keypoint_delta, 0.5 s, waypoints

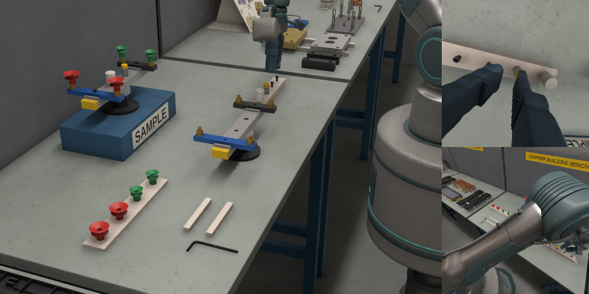R 138 646 1702, -7 98 -17, -36 -18 -91, 18. Base. Camera 744, -1 47 88, 100 1 0

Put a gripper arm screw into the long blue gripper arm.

R503531530498500503498501503 B500500500
